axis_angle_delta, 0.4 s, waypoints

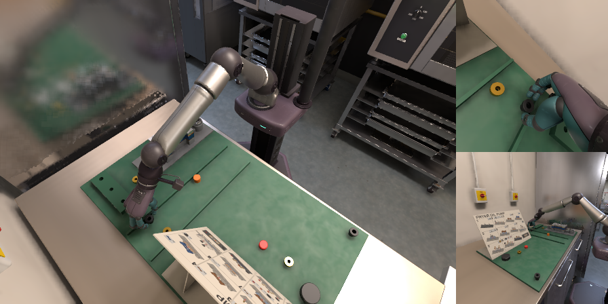R 769 61 43, 0 0 -100, 99 17 0, 33, tips 15 22 124, 24 69 126, 7 71 125, -10 40 66, -21 39 60. Base. Camera 849 449 817, -47 -38 -79, -65 76 2

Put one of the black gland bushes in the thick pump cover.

position: 0.0 0.1 -0.7; rotation: 0.28 -0.91 -0.29 0.1; gripper: 1.8; thumb: 0.0 0.6 0.0; index: 0.0 -1.2 0.0; middle: 0.0 -0.8 0.0; little: 0.0 0.0 0.0
base: 0.0 0.0 0.0
